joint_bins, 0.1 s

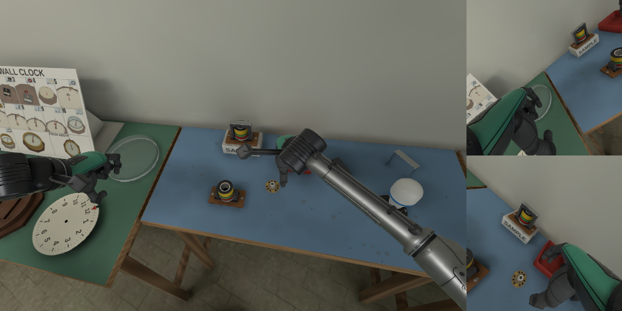R joints -16 89 18 119 60 -57 48, 484 -380 89, -1 2 -100, 98 -17 -2, 73, tips 15 2 125, 24 90 126, 6 91 125, -10 40 66, -22 39 59. L joints 99 46 -91 124 56 -73 67, 470 50 131, -1 0 -100, -96 29 1, 31, tips 16 -15 108, 16 -79 108, 6 -44 75, -10 -40 66, -21 -39 60. Torso joints 215. Base. Camera 136 -278 617, 61 3 -79, -8 -99 -10

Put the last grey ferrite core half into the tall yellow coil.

130 121 133 108 153 131 80 195 128 128 128 128 128 128 128 128 128 128 128 128 128 128 128 128 128 128 128 128 128 128 83 128 128 128 128 128 128 128 128 128 128 128 128 128 128 128 128 128 128 128
